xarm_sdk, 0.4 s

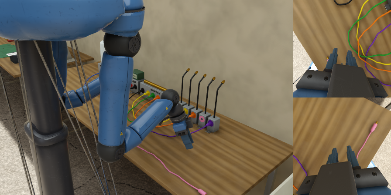R 376 -264 128, 25 -32 -92, -79 -61 -1, 28. L 373 228 129, 25 32 -91, 78 -63 0, 28. Base. Camera -421 -918 822, 59 69 -43, 76 -65 0
right.set_servo_cartesian([376.0, -264.2, 127.9, -179.7, -23.7, -52.4])
right.set_gripper_position(256)
left.set_servo_cartesian([372.9, 228.3, 129.3, -179.8, -24.2, 51.1])
left.set_gripper_position(251)
base.move(0.0, 0.0, 0.0)

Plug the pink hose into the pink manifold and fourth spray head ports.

right.set_servo_cartesian([315.0, -333.9, 118.2, -179.9, -23.5, -69.2])
left.set_servo_cartesian([312.3, 214.3, 120.3, -179.6, -23.6, 67.5])
base.move(0.0, -0.1, 0.0)
